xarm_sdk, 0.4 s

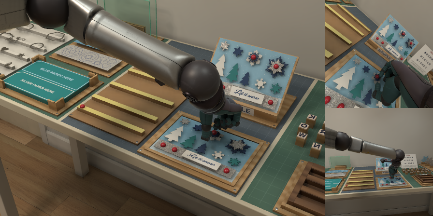R 350 -558 19, -2 1 -100, 93 -35 -3, 9, tips 18 30 106, 18 64 108, 6 43 74, -10 41 66, -22 40 59. Base. Camera -425 -612 644, 80 18 -58, 21 -98 -2
arm.set_servo_cartesian([350.2, -558.1, 19.4, -178.5, 0.1, 69.2])
arm.set_gripper_position(78)
arm.move_thumb(17.6, 30.0, 106.3)
arm.move_index(17.5, 64.2, 108.0)
arm.move_middle(6.2, 43.4, 73.7)
arm.move_ring(-9.9, 40.8, 65.7)
arm.move_little(-21.5, 39.5, 59.0)
base.move(0.0, 0.0, 0.0)

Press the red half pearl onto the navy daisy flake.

arm.set_servo_cartesian([348.6, -557.5, 9.4, -178.1, 0.1, 69.2])
arm.set_gripper_position(81)
arm.move_thumb(17.6, 30.0, 106.6)
arm.move_index(17.3, 64.0, 107.8)
arm.move_middle(6.6, 43.8, 74.1)
arm.move_ring(-9.9, 39.9, 66.3)
arm.move_little(-20.9, 39.5, 58.3)
base.move(-0.2, 0.1, 0.0)
